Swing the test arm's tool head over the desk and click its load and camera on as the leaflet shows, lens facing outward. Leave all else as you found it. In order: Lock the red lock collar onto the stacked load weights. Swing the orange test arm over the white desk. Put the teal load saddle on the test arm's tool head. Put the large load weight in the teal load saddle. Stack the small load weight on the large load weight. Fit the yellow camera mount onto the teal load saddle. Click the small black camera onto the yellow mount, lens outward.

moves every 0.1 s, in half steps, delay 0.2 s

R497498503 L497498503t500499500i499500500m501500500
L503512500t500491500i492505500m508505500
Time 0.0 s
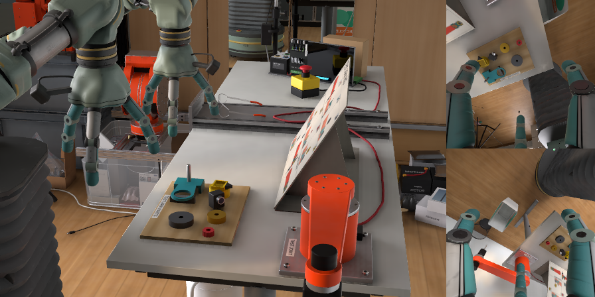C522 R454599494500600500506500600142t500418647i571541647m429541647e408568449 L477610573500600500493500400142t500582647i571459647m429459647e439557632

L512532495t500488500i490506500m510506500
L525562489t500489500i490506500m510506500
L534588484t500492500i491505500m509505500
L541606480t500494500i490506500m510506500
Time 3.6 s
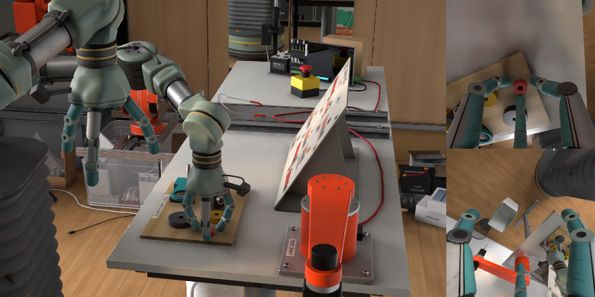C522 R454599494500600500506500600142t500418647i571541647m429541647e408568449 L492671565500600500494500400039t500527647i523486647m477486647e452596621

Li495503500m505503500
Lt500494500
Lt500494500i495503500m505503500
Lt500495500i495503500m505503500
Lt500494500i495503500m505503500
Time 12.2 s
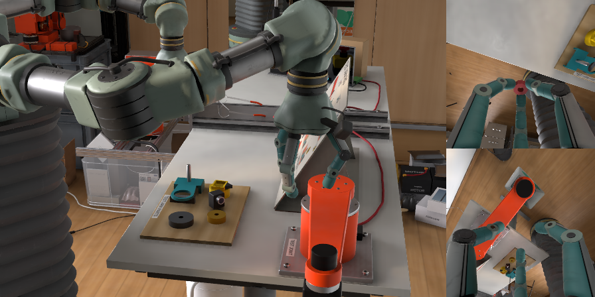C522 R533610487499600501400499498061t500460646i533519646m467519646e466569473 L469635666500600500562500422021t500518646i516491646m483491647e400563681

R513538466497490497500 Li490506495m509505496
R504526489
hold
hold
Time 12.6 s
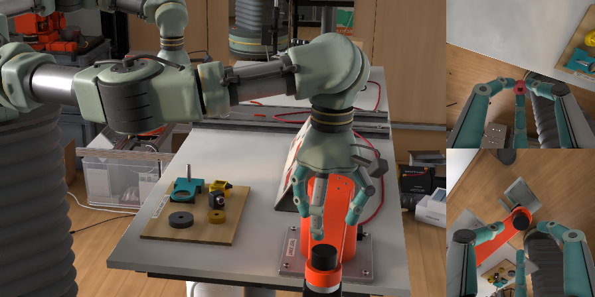C522 R539618473499600500401499486064t500460646i535520647m465520647e469568476 L469635666500600500562500422021t500518646i517491646m484490646e400563681

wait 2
R494496500
hold
R493494501
R491492502
R491492502
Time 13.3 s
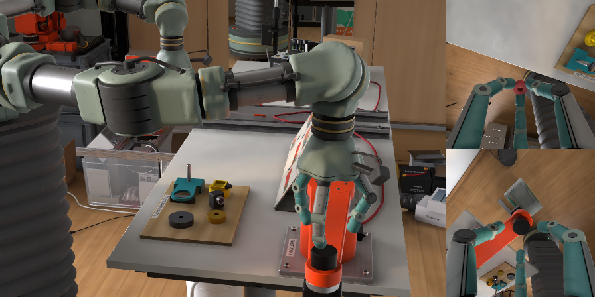C522 R539620473500600499401500485064t500460646i535520647m465520647e468569475 L469635666500600500562500422021t500518646i516491646m484490646e400563681

hold
hold
hold
R496512498 Li490505496m509506496
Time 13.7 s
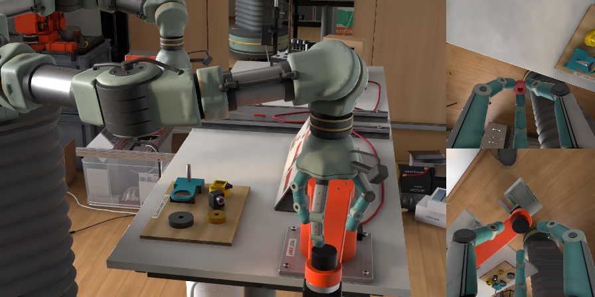C522 R539619473500600500401500485064t500460646i535520647m465520647e468569475 L469635666500600500562500422021t500518646i516491646m484490646e400563681

R495530497
R493542495
R495540497
R494536500
R496530501
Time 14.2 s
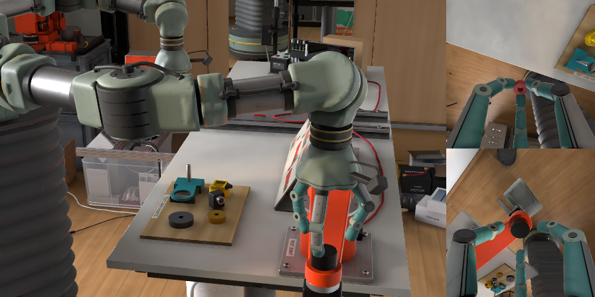C522 R539624473500600499401500485064t500460646i535520647m465520647e468570474 L469635666500600500562500422021t500518646i516490646m483491647e400563681

R496518501
hold
hold
Rt500503500i497498500m503498500
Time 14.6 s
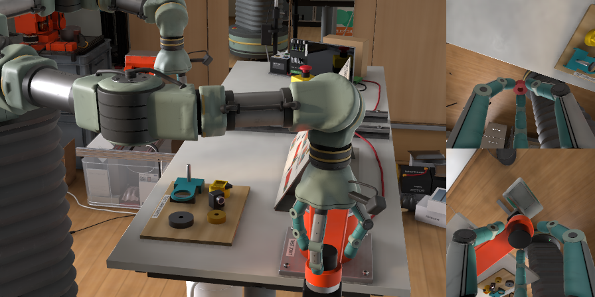C522 R539631472500600499401500485064t500460646i535520647m465520647e467572474 L469635666500600500562500422021t500518646i516490646m483491647e400563681

Rt500504500i496497500m504497500
Rt500504500
Rt500504500i496498500m504498500
Rt500504500i496498500m504498500
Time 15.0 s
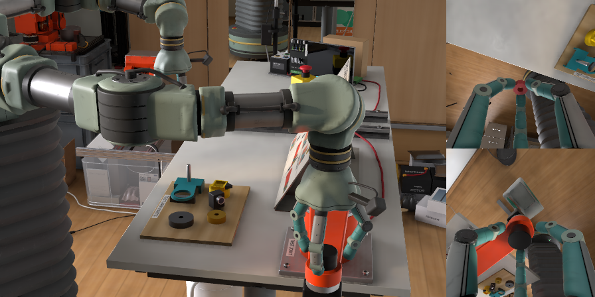C522 R539631472500600499401500485058t500463646i532518647m468518647e467572474 L469635666500600500562500422021t500518646i516490646m483491647e400563681

Rt500504500i496498500m504498500 Li491507495
Rt500504500i496498500m504498500
Rt500504500i496498500m504498500
Rt500504500i496498500m504498500
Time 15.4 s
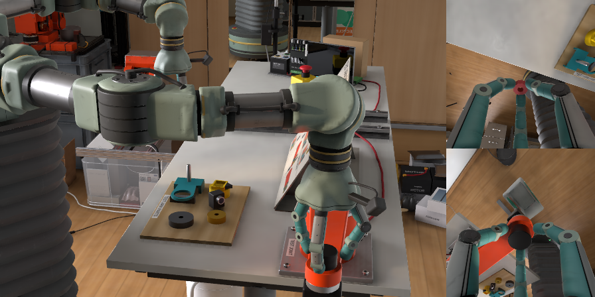C522 R539631472500600499401500485048t500468646i528516646m472516646e467572474 L469635666500600500562500422021t500518646i516491646m483491647e400563681

Rt500504500i496498500m504498500
Rt500504500i496498500m504498500
Rt500504500i496497500m500499500
Rt500499500i496497500
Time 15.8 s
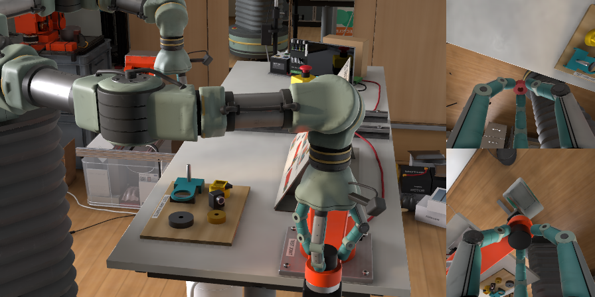C522 R539631473500600500401500485039t500473646i523514646m476514647e467572474 L469635666500600500562500422021t500518646i516491646m484491647e400563681

R494496500t500501500i499499500m502499500
Rt500505498i494496497m509495497
Rt500510497i489494495m514492495
Rt500510496
hold
Rt500510496i489494495m513492494
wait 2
R483496504500504500500i488493495
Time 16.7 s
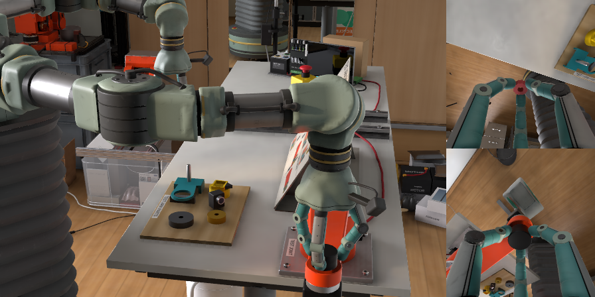C522 R539631472500600500401500485034t500474646i520512646m477513647e467572474 L469635666500600500562500422021t500518646i516491646m484491647e400563681

R467496507500510500500t500511496i488493494m514491493 Li491506496m510505495
R451496513500516500500
R441496517500522500500t500512495i486492493m515490492
R433494520502526499500t500513495i485492493m516490492
R427496526500528500500e456544467
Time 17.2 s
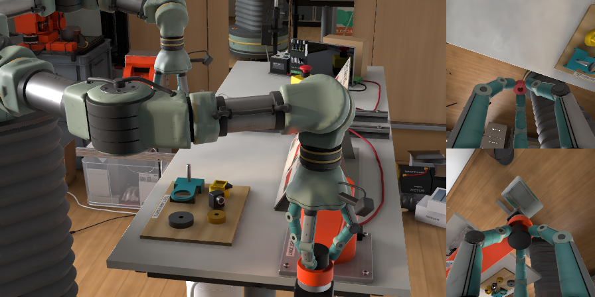C522 R534631474500600499400500491034t500474646i520512646m478513646e463575470 L469635666500600500562500422021t500518646i516491646m484491646e400563681

R425496533501528502500
R425496535501530502500
R426496540501530502500
R429496543501530502500e467510480
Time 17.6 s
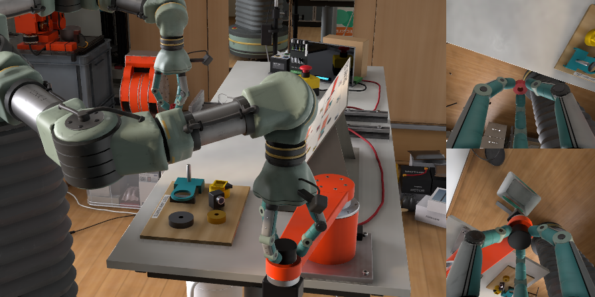C522 R522631478501600499400501509034t500474646i520512646m478513646e453583462 L469635666500600500562500422021t500518646i516491647m484491646e400563681

R431496546501530502500e467500480
R434496549501530502500e473496484
R438496553501530502500
R440496556501530502500
